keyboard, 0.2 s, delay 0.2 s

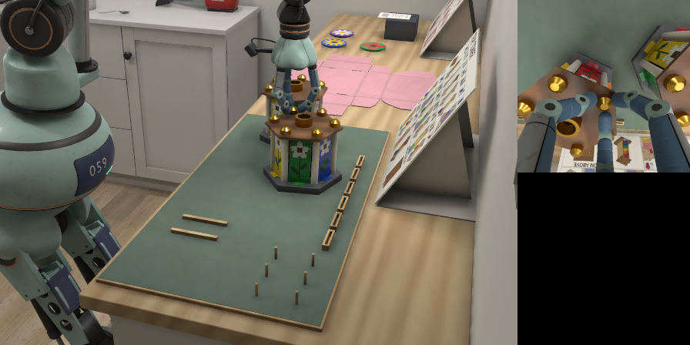R 72 485 1227, 0 100 0, 70 0 72, 21, tips 0 -18 147, 16 11 146, -15 11 146. Base. Camera 634, 0 46 89, 100 0 0

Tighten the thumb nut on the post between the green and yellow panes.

> a4 r23 s22 q14 z6 thumb 0 -1 1
